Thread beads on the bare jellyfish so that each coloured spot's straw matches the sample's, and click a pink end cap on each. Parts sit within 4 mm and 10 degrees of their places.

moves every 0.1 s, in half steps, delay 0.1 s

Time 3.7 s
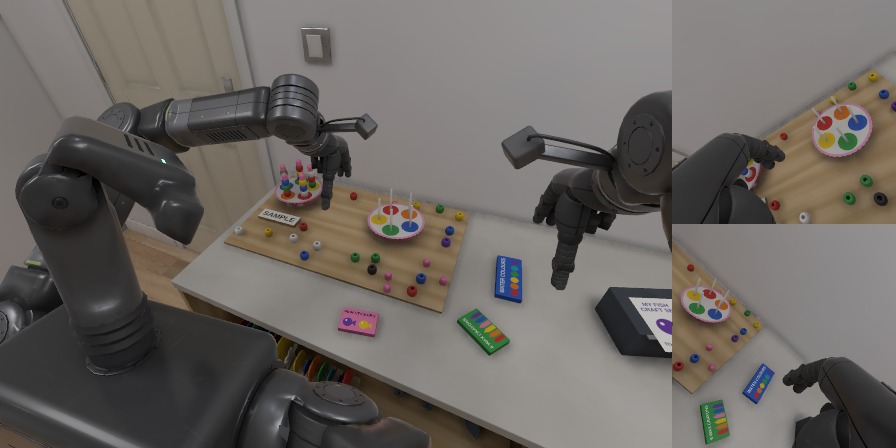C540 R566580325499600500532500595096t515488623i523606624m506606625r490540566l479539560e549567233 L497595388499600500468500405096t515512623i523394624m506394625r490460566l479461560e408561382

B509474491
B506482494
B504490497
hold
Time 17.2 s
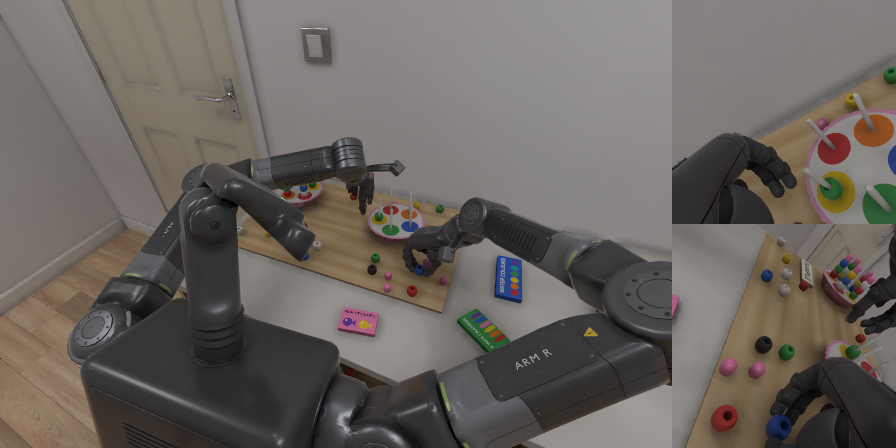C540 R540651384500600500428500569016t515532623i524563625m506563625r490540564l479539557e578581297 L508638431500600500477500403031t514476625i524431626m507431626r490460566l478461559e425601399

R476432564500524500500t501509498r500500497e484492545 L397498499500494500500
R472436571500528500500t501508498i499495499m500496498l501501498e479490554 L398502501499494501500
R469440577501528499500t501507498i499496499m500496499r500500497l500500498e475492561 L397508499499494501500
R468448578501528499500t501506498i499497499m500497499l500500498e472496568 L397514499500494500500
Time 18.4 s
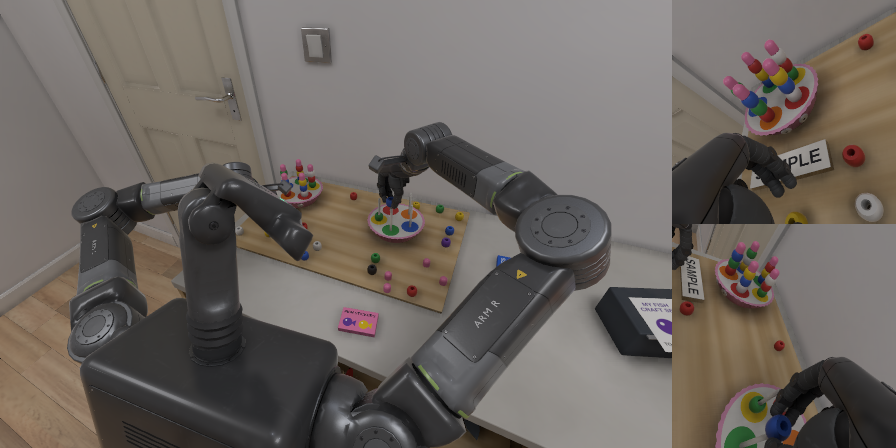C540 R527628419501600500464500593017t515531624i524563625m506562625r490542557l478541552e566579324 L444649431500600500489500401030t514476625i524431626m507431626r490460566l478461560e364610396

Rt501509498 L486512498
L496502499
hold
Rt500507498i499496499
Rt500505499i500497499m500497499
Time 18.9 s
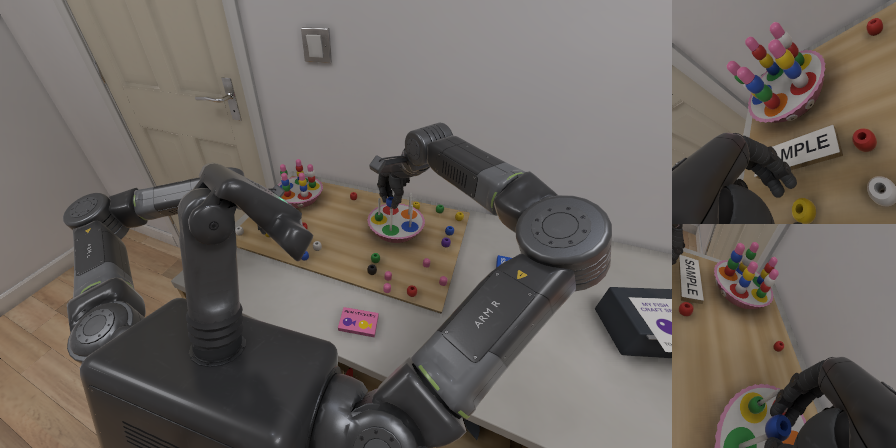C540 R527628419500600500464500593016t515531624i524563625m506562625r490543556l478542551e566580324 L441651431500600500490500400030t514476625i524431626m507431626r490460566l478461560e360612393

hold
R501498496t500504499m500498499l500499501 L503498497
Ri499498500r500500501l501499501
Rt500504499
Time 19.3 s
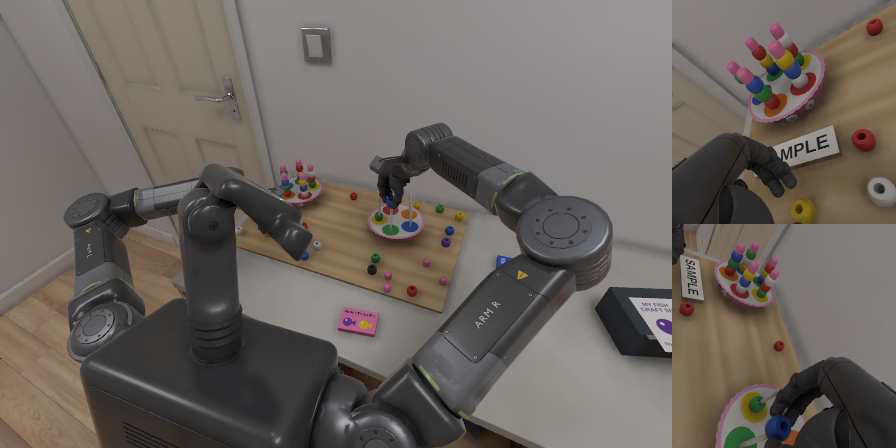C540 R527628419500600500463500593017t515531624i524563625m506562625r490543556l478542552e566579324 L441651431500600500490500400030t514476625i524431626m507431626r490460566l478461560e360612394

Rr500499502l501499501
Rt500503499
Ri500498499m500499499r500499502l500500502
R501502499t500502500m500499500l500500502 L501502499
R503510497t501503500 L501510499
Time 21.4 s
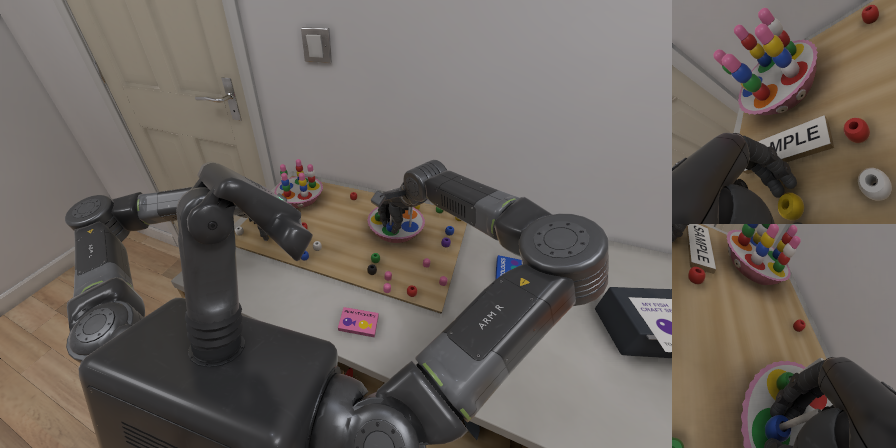C540 R527648418500600500464500593017t515530624i524563625m506562625r490541559l478540553e570589326 L441657431500600500490500400030t514476625i524431626m507431626r490460566l478461560e360613393

R501500499t500499500i500501500m500501500 Lt502483496i499509498m499507498r500500498l501500498
Rt500499500 L499500499t500497499i500502499m500501499r499500500l501500500
R500494497t500498500i500502500m500502500 Lt500491498i499505499m500505499r500500499l500500499
R499472499t500497500i500503500m500503500 Lt501484495i499509498m500509497r500500497l500500498
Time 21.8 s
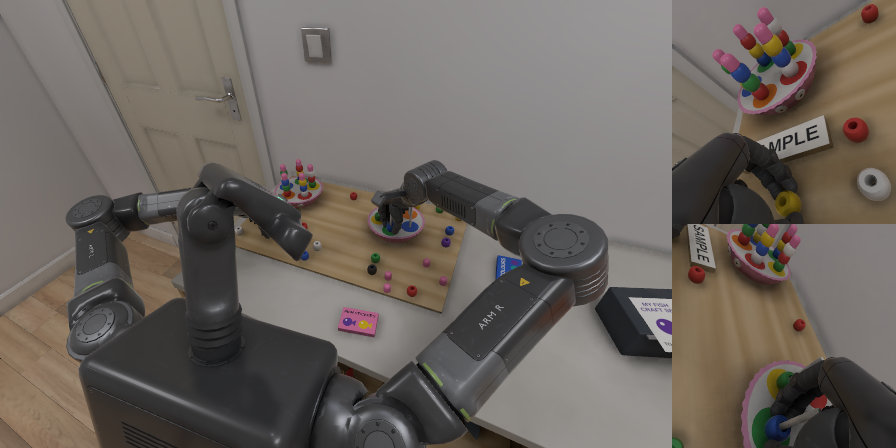C540 R527648418500600500463500593020t515529624i524564625m506563625r490541560l479540553e570589326 L441658431500600500490500400018t516468624i524436625m506435625r490460565l479461559e360613394

R499444499t500497500i500503500m500504500 L503494497t502482494
R500420497i500503500m500504500r500500502l500499502 L514476496t501484495r500500497l501499497
R502410489t500498500l501498503 L529454494t501488496i499506498m500506498r500500497
R511420464500504500500m500502500l501498503 L557444489t501492498i499505499m500505499l501499498
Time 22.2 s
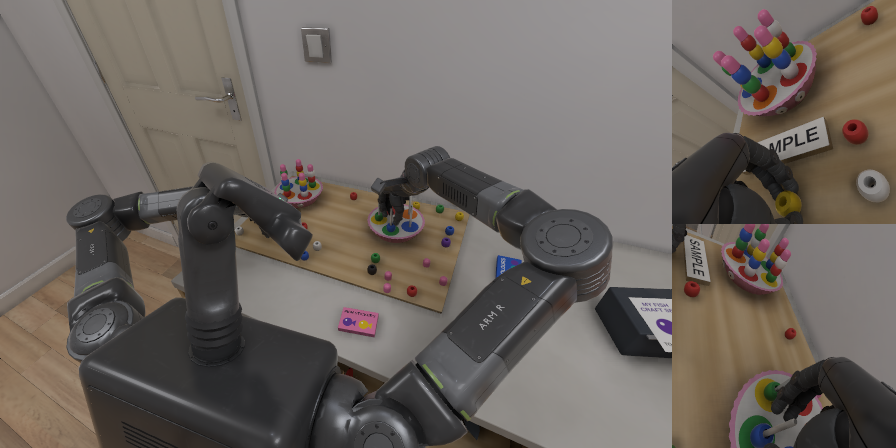C540 R527638418500600500464500593026t515526624i524568625m506567625r490541560l478540554e569585324 L443656431500600500490500400015t515467624i524438625m506436625r490460562l479461556e361613394

R520436435500510500500r500500502l501499502 L581444486t500494498i499504499m500503499r500500497l500500498
R530456412500512500500l500500502 L595448483t500496499i499503499l500500498e595466531
R533470399500512500500r500500502 L601454482t500497499i499502499m500502499r500499498l500499498e602460523
R532480395499512501500r500500502 L602460484t500498500i499501500m500501500r499498500l500499500
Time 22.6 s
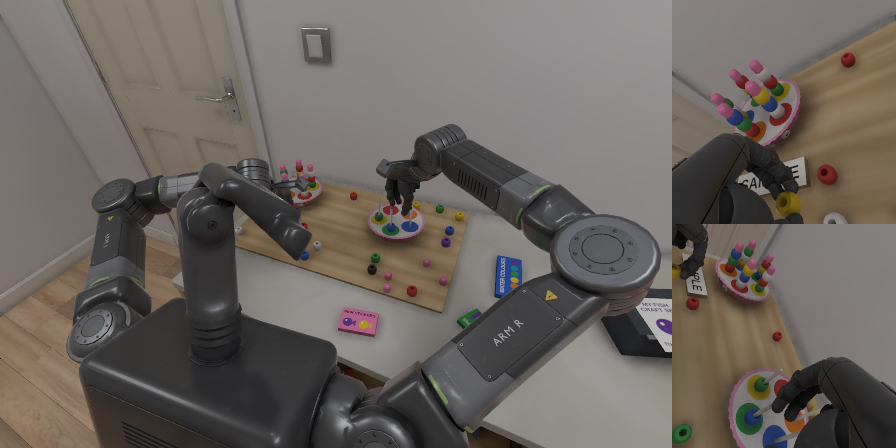C540 R531624406500600501469500595029t515525624i524569625m506569625r490541563l479538557e572580312 L459644428500600500490500400017t515468624i524438625m507436625r490460559l479460553e377606400

R532486395497514500500l500500501 L602464484r499499501l500500501
R533492393499514499500r500500502 L600466484t501496499r500500502l500501502
R533494393499514499500r500499501l500501501e528546408 L600468484t501497499
R530500393497514500500r500499501 L602470484t501498499r500500502
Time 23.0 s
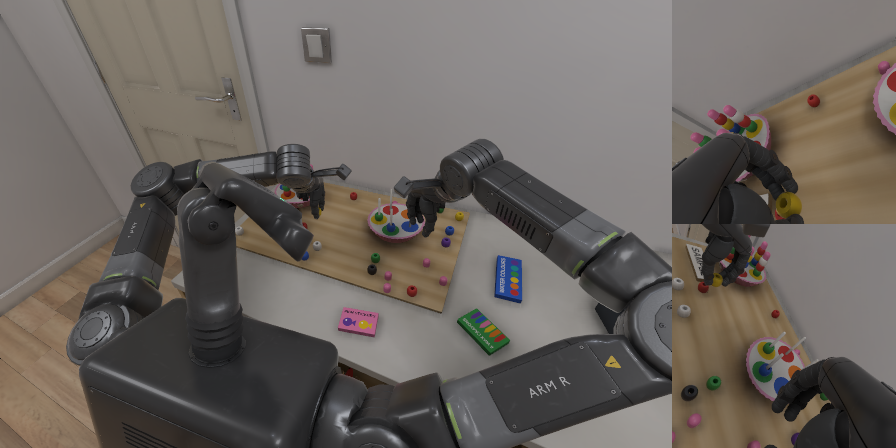C540 R539621383500600501479499598029t515525624i524569625m506569625r490541565l479538559e579583289 L482636425500600500490500400018t515469624i523437626m507435625r490459559l478459554e400600403

R532504395499514499500 L602472484t500499500i500501500l501500501e608476478
R531506399499512499500 L602474484m500501500r500500502l501500502
R527508406497512500500 L601476482t500497499i500501499
R518510428497508500500 L597480484t500498499e602482454
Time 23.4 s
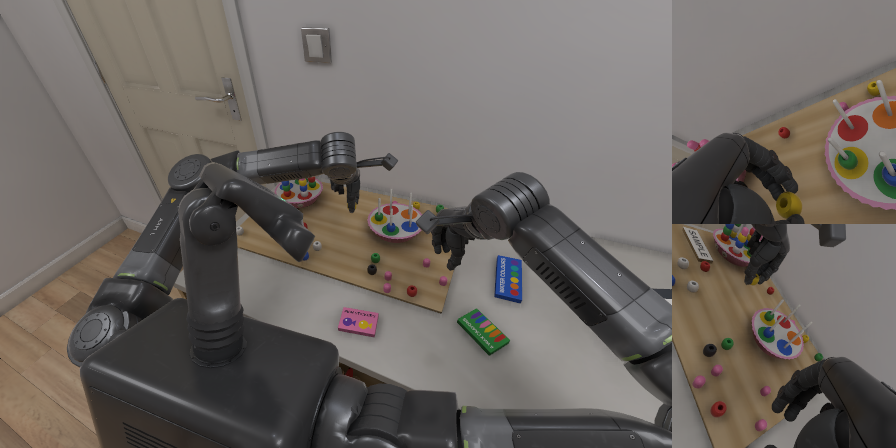C540 R546621360500600501489499599029t515525624i524569625m506569625r490540566l479539559e584599270 L505631422499600500490500400019t516470624i524437626m507435625r490459561l479460555e424595398

R511510454499506499500 L588484487t500499500e593476446
R503506479 L567490490t500497500i500502500r500500501e572488454
L541498493t500493498i499503499m500503498r500500499l500500499
L517502499r500500497l500500498
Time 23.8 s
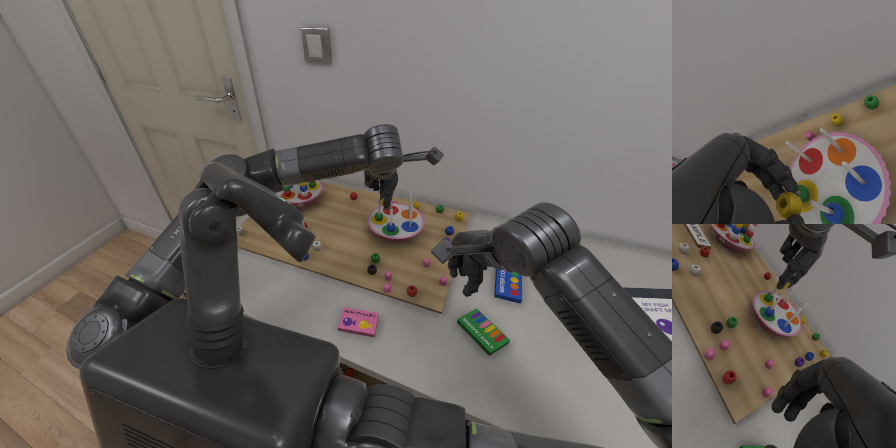C540 R550624349500600501494499600029t515525624i524569625m506569625r490540566l479539559e585609263 L525627418499600500490500400019t516470624i524437625m507435626r490459562l479460556e443591388

L503496500t500495499m500503499
Lt501494499i500503500r500499498
Lt501491498i500505499m500505499r499499498l500499498
hold
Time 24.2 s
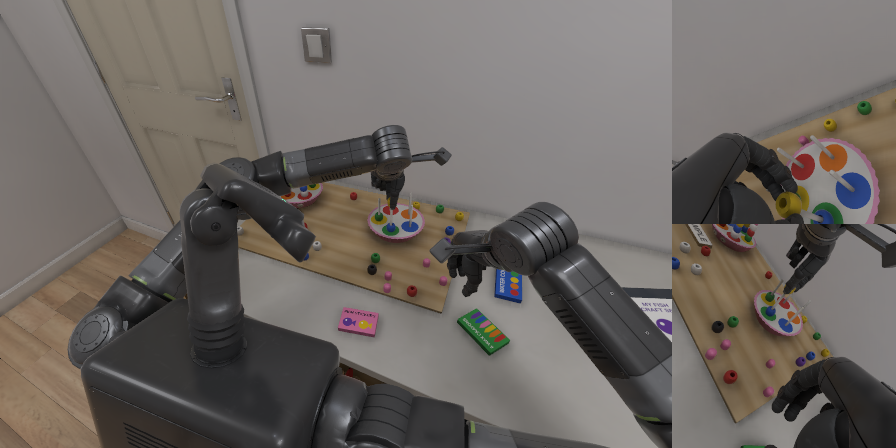C540 R549624349500600500494500600029t515525624i524569625m506569625r490540566l479539559e585609263 L527628418500600500490500400018t515469624i523437625m507436625r490459560l479460554e446592386

R499498499 Lt500494499i499504499m500503499r500499498l500499498
L494498500t500496499i499502499
L494498500t500497499m500502499r500500501l501500501
Lt500498499i500501500m500501499r500501502l501501502
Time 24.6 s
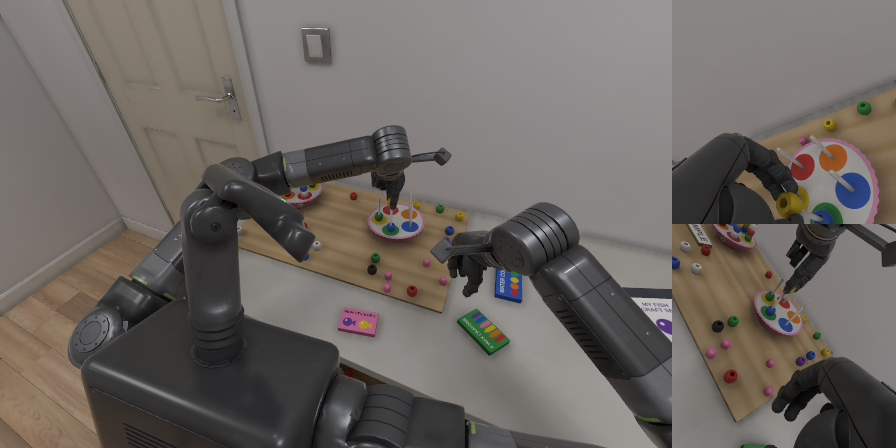C540 R550624349500600500494500600029t515525624i524569625m506569625r490540566l479539559e585610263 L527628418500600500490500400017t515469624i524438625m507436625r490458557l478459552e446592386

Lr500501503l501501503
Lm500501500r500501503
Lt500496499
Lt501495499i499502499
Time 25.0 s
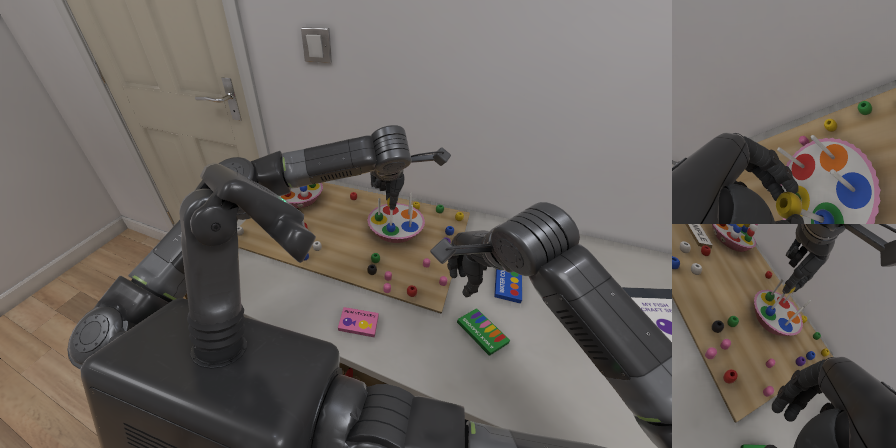C540 R550624349500600500494500600029t515525624i524569625m506569625r490540566l479539559e585610263 L527628419500600500490500400018t515470624i524437625m507436625r490459561l479460555e446592387

Lm500502499r500500499
R500498500501500501500 Lt501496499
R503498500500502503500
R506498500500504503500 Lt500495499i500503499m500503499l500500499
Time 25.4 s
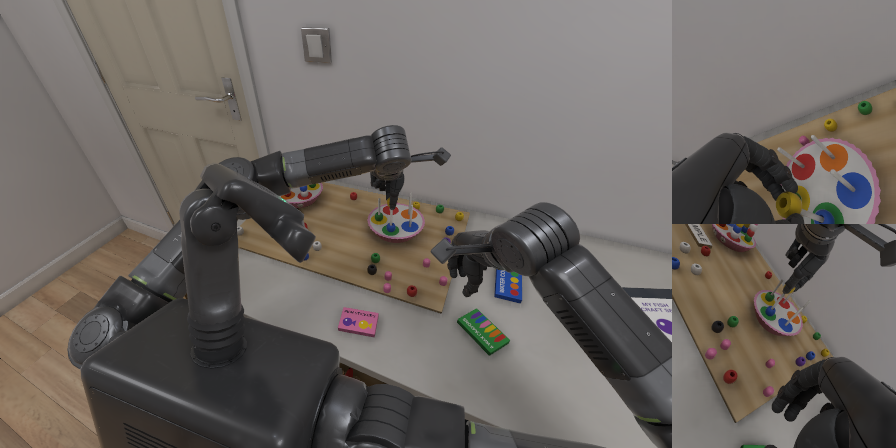C540 R550624349500600500494500600029t515525624i524569625m506569625r490540566l479539559e585610263 L527628419500600500490500400018t516469624i523437625m507436625r490459561l479460555e446592387

R507496501 Lt500493498r500499499
R510496501503504503500 Li500504499r500499498l500499498
R511498499502506504500e497508492
R513500501502506504500e497506492 Lt500494499r499499498
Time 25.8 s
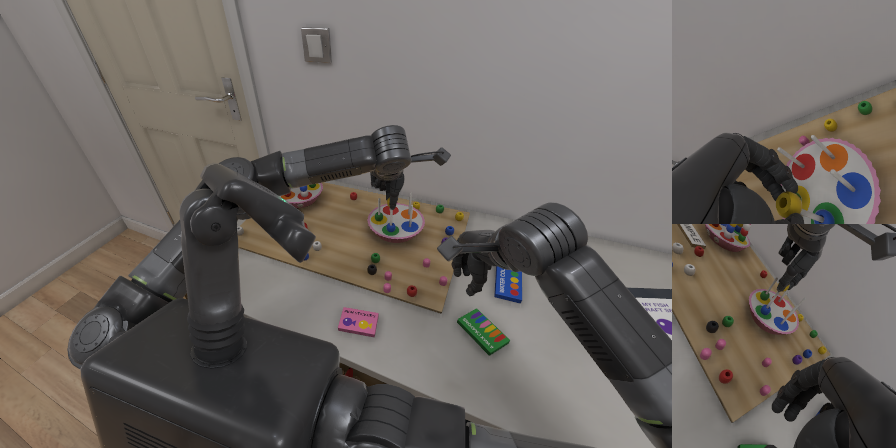C540 R552624349498600501497499600029t515525624i524569625m506569625r490540566l479539559e585611262 L527628419500600500490500400017t516469624i524437625m507436625r490458560l479460554e446592387

R513498503503506505500e498510493 Ll500500499
R514500502502506507500e498514496
R516500503502506507500e501516496 Lt501495499i499502500
R517500505502506507500e498516496 Lt501496499r500501501l501500500
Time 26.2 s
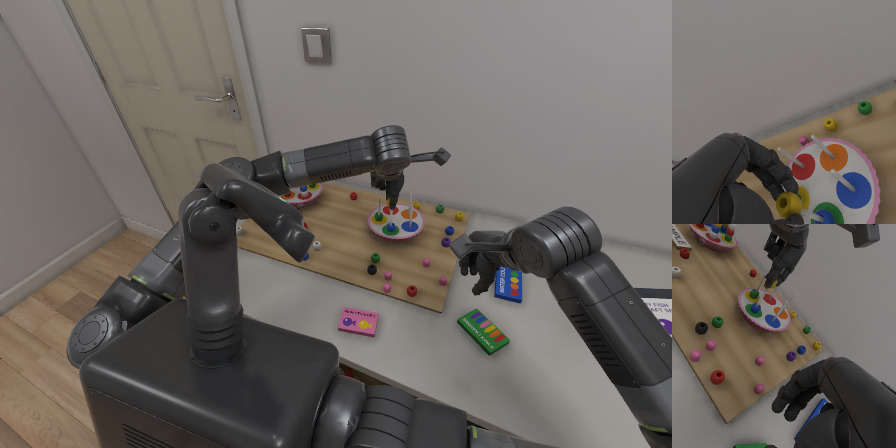C540 R555624350493600502502498600029t515525624i524569625m506569625r490540566l479539559e584613261 L527628419500600500490500400017t515469624i524438625m507436625r490458558l478459553e446592386

R516502506503506508500e500516497 Lt500497500i499501500m500502500r500501502l501501501
R515502508503506508500 Lt500498500m500501500r500501503l501501502
R516504509503504508500 Ll500501503
R515506510503504508500e501516499 Lt500498499r500501503
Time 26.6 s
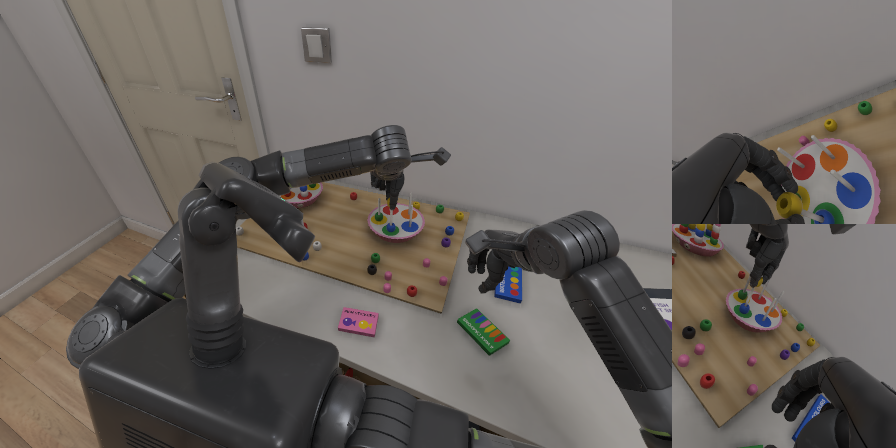C540 R559625352487599505507496600029t515525624i524569625m506569625r490540566l479539559e584616260 L527628419500600500490500400018t516470625i523437625m507436625r490459560l479460554e446592386

R515506513503504508500e500512500 Ll500500502
R512506516503504508500e501506501 Li500501500r500500502l501500502
R510506516503502508500e500500503 Lt500499500
R507506519502502510500e500494503 Lr500500501
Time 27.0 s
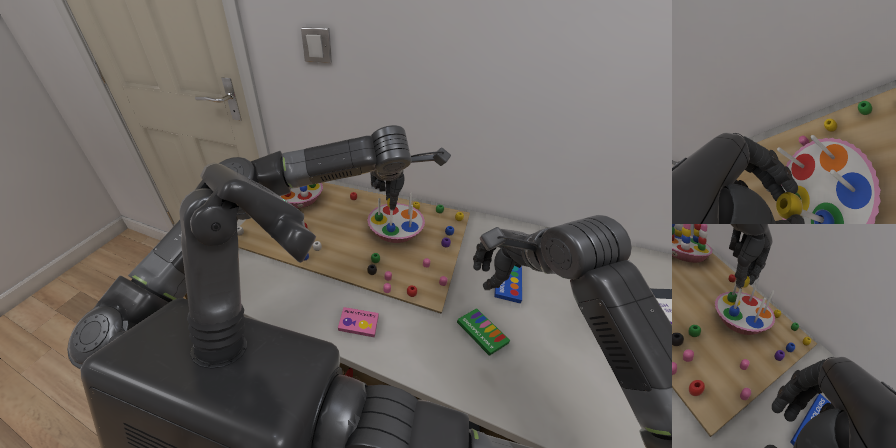C540 R563627355480598508510494599029t515525624i524569625m506569625r490540566l479539559e585619260 L527628419500600500490500400019t516470624i523437626m507436625r490459563l478460557e446592387

R506506524502502510500e500484503 Lr500500501l500500501
R502508525502500507500e499474504
R500506527502498504500
R499506528502498504500e517590571 Le507502495
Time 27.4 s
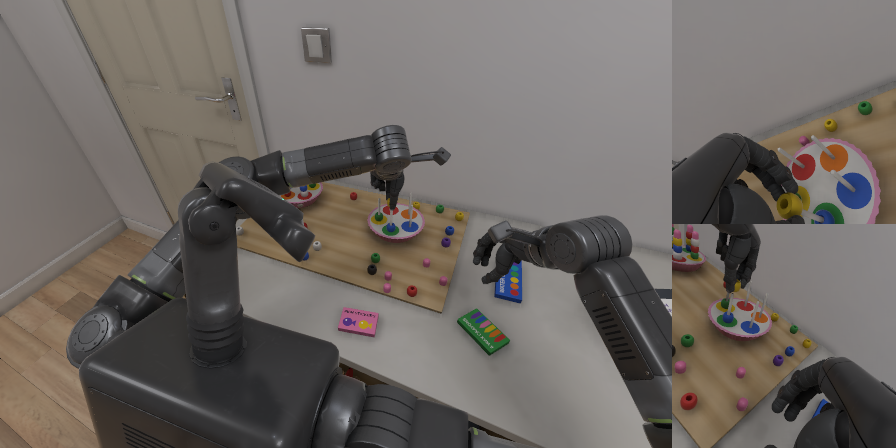C540 R564629360474596509511494599029t515525624i524569625m506569625r490540566l479539559e585615261 L527628419500600500490500400019t516470625i523437626m507436625r490459564l478460558e445591386

R498506530499498504500e519598575 Le507504495
R497508537500498506500e519600584 Lr500501501e507502495
R496510547500498506500
R494510556500496506500e519588594 Le505502497
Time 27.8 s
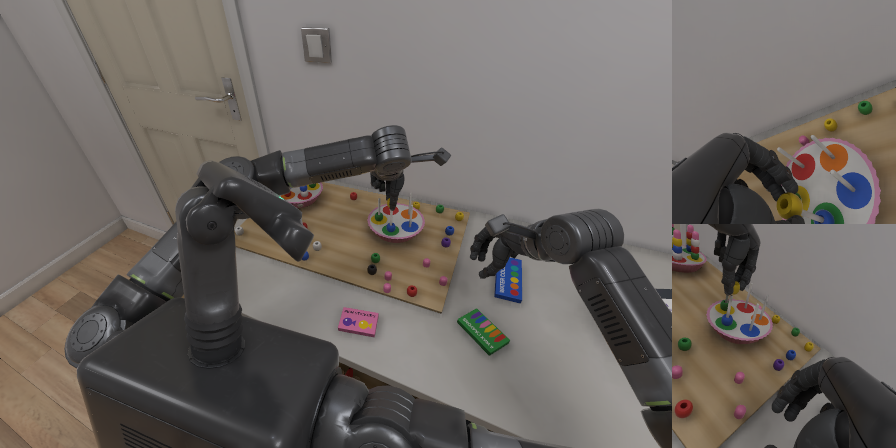C540 R564630364474596508509495599029t515525624i524569625m506569625r490540566l479539559e585613264 L527628419500600500490500400019t516470625i523437626m507436625r490459564l478460558e446591386

R492510560
R491510556500496503500e512502556 Lm499500500
R493506544499496499500
R495494530498498493500e505540558
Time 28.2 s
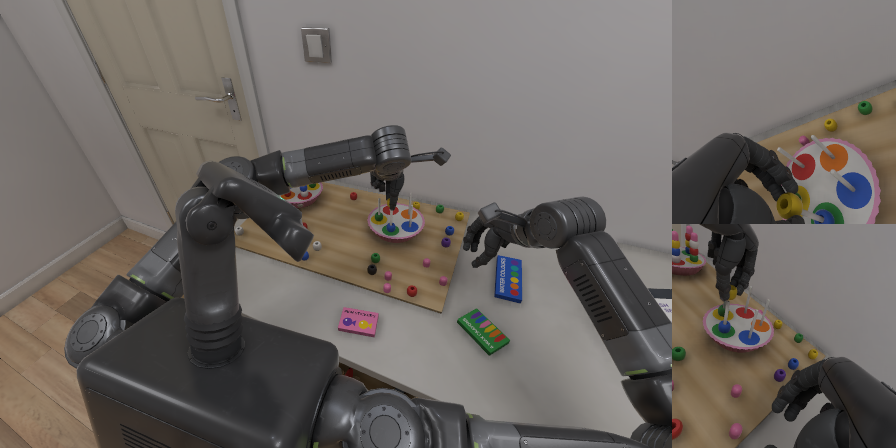C540 R563632374472596506507496600029t515525624i524569625m506569625r490540566l479539559e587614274 L527628419500600500490500400019t516470625i523437626m506436625r490460565l478460558e445591386

R499492523497500492500e505534552 Le506506500
R503492524497502492500e501502538 Lm501500500
R504480520499502489500e497468521
R504494514496502489500e498470514
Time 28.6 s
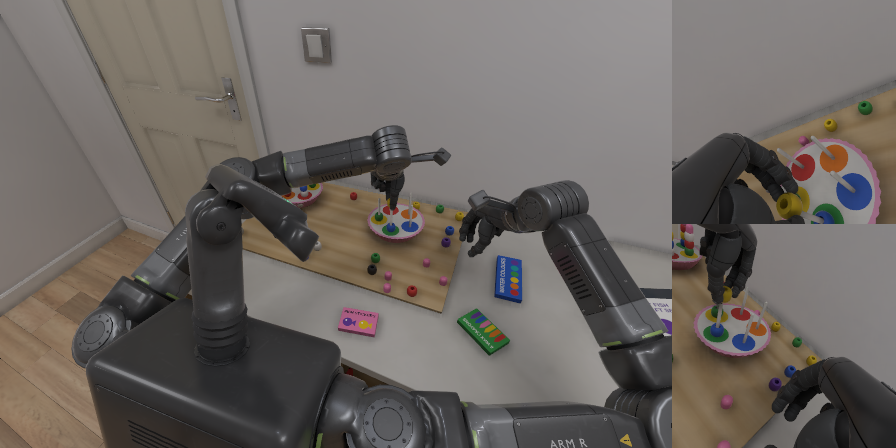C540 R564630381477597504506497600029t515525624i524569625m506569625r490540566l479539559e588617284 L527627419500600500490500400019t516470625i523437626m506436625r490460565l478460558e445591386

R508492515498502490500e498472514
R511490515498502490500e498470509
R513488512496502489500e497470513
R513486506498504487500e496470507
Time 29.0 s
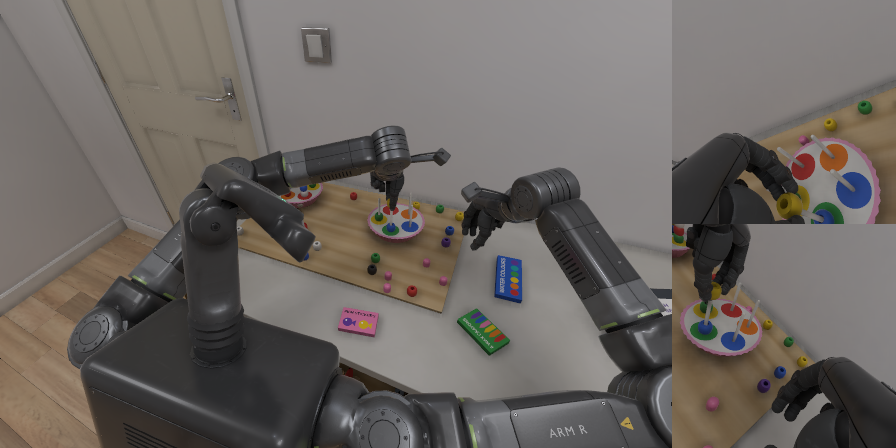C540 R566629384484599502508499600029t515525624i524569625m506569625r490540566l479539559e588610287 L527628419500600500490500400019t516470625i523437626m507435625r490460565l478460558e446592386

R513488503499504489500e495474503 Le503500497
R513486503499504492500e495474503 Le504502498
R516488503499506492500e495476503
R516486503499504492500e496482502
